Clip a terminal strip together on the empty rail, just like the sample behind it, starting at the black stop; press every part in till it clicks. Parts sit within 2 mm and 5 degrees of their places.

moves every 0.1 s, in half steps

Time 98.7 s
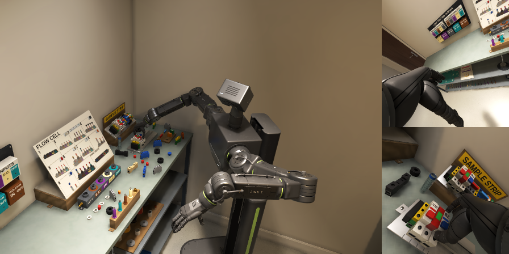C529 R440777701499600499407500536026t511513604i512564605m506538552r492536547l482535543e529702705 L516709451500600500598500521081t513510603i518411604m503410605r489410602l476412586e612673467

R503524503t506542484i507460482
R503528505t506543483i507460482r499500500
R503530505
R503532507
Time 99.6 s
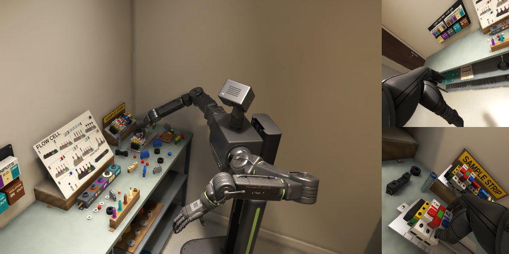C529 R441778701499600499407499536024t511516603i513567605m506538553r491536547l482535543e529702705 L518709451500600500598500521081t513510603i518411604m503410605r489410602l476412586e612672467

R497516505
R497504503t504531490i504466489
R497498503t501511498i501488498
R496496501t499500500i498501500
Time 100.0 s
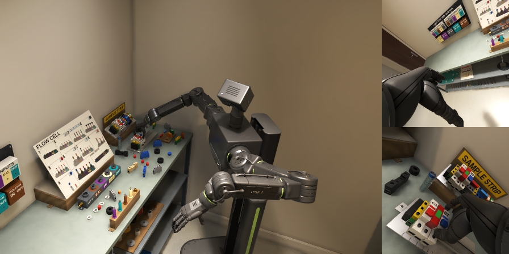C529 R441778702499600499407500537026t513514604i516566605m506538553r491536547l482535543e530702705 L517709452500600500598500521081t513510603i518411604m503410605r489410602l476412586e612673467

Rt498500500i497502500
Rt498500499i498503500
Rt499500499i499503500
Rt500496500i499506500m500500501r500499501l500500501
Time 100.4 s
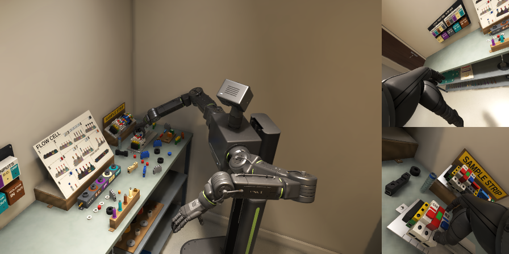C529 R440778701500600499407500536030t511511603i513569605m506538553r491536547l482535543e530702705 L516709451500600500598500521081t513510603i518411604m503410605r489410602l476412586e612673467

Rt501493500i500506500m500499504r500499504
R502498500t502493501i500503500m500498506r500499503l501498504
Rt501497501m500499506r501498503l500499503
R502488498t501501501m500500505r501499504l501499505
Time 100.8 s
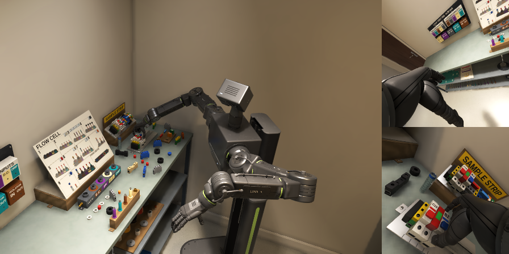C529 R440778701500600499407500536038t512504604i513573605m506536559r491534551l482533546e530702705 L516709452500600500598500521081t513510603i518411604m503410605r489410602l476412586e612673467

R503472497i500499500
R500454482502490500500t500499500i500502500l501499503
R497438456502474500500r500500502l500500501
R492438425502458500500m500500501l500500501
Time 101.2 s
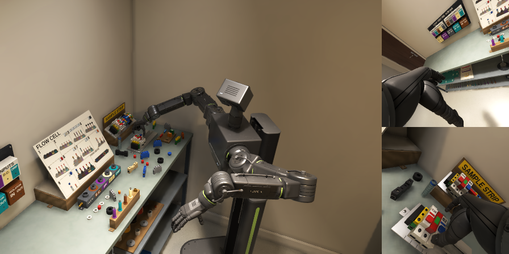C529 R440770697499600500404499529039t513504605i513575605m506537562r492534555l482533549e532702706 L516709452500600500598500521081t513510603i518411604m503410605r489410602l476412586e612673467

R489444399504444499500
R487456382504434499500
R485468374504430499500
R486476370504428501500
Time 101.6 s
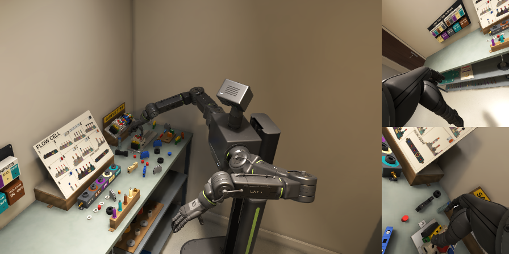C529 R437764679500600503400500494040t512504604i513575605m506537562r492534555l482533550e530701705 L516709452500600500598500521081t513510603i518411604m503410605r489410602l476412586e612673467

R486484370504428501500
R488488370503428503500
R486490370503426503500e436484474 Le500500500
R486490370502426502500
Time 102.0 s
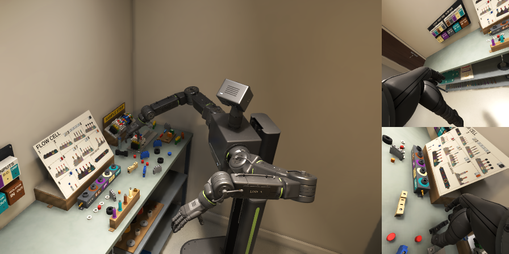C529 R435762658497600505410500456040t512504604i513575605m506537562r492534555l482533550e521699702 L516709452500600500598500521081t513510603i518411604m503410605r489410602l476412586e612673467

R486490370503428503500
R487494372503428503500
R487496372503428503500
R487498372501428504500
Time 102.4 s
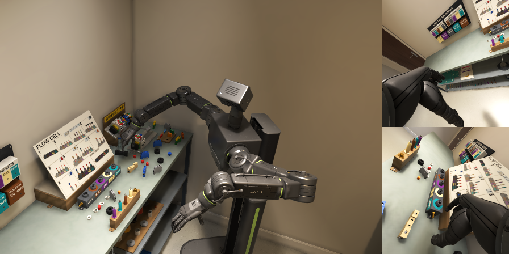C529 R432761638494600505435500424040t512504604i513575605m506537562r492534555l482533550e509697696 L516709451500600500598500521081t513510603i518411604m503410605r489410602l476412586e612672467

R487500372501428504500e420500435
R486500370501428504500e418504427
R488502370501428504500e418510418
R488504370499428506500e421520411
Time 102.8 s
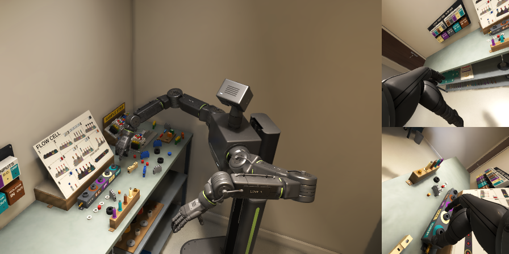C529 R430761620491600504465501406040t512504604i513575605m506537562r492534555l482533550e496697685 L516709451500600500598500521081t513510603i518411604m503410605r489410602l476412586e612672467

R487508372499426506500
R487510372499426506500
R487512372499428506500
R487516372499428506500
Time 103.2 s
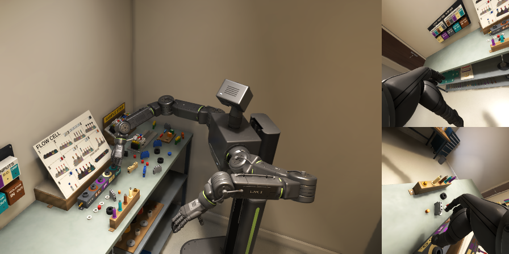C529 R427763596488599499509500400040t512504604i513575605m506537562r492534555l482533550e485702668 L516709451500600500598500521081t513510603i518411604m503410605r489410602l476412586e612673467

R485522374499428506500e445538349
R486532380497432505500e458540339
R489544391497438505500
R494554417497452503500
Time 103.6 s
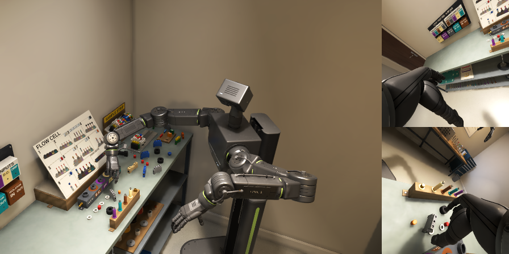C529 R425769577487599493545499411040t512504604i513575605m506537562r492534555l482533550e477709644 L516709451500600500598500521081t513510603i518411604m503410605r489410602l476412586e613672468

R499556449499470504500
R501546476
R501526494500494502500
hold
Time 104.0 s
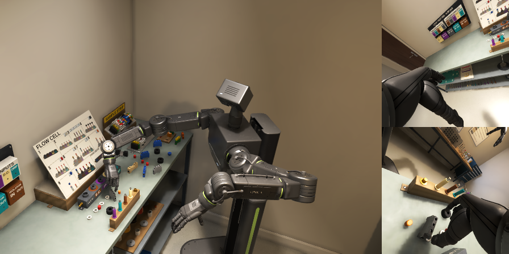C529 R424775572487599491553500416040t512504604i513575605m506537562r492534555l482533550e477714630 L516709451500600500598500521081t513510603i518411604m503410605r489410602l476412586e613672468

R502502502
hold
hold
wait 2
R501498504
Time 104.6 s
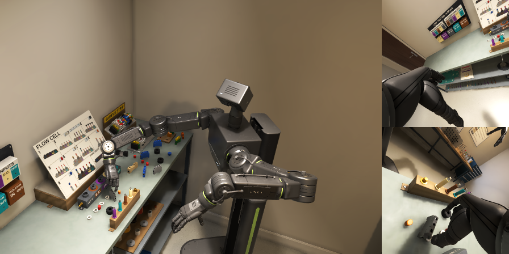C529 R424776572487599491554500416040t512504604i513575605m506537562r492534555l482533550e477715630 L516709451500600500598500521081t513510603i518411604m503410605r489410602l476412586e613672468

R501498506
hold
hold
hold
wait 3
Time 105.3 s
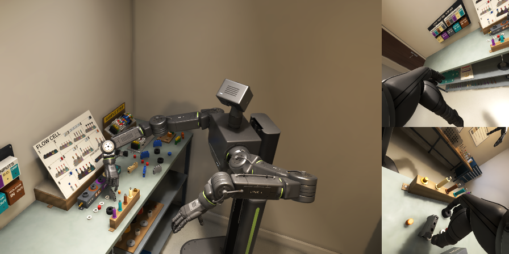C529 R424776573487599491554500416040t512504604i513575605m506537562r492534555l482533550e477715630 L516709451500600500598500521081t513510603i518411604m503410605r489410602l476412586e613672468

R502506500500496500500
R502514500500492500500
R500526500500488500500
R504536499500486500500
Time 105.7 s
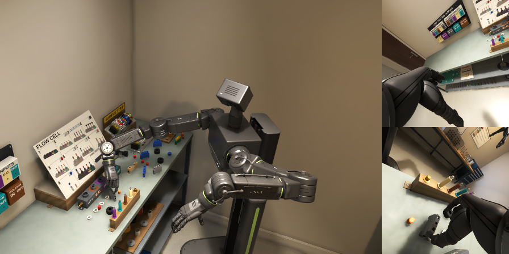C529 R424778572488599491557500418040t512504604i513575605m506537562r492534555l482533550e478716626 L516709451500600500598500521081t513510603i518411604m503410605r489410602l476412586e613672468

R512546501501490496500
R510536502500494500500t500503500i500496500e520524420
R505520503t500505500i500493500e517514442
Re509506469
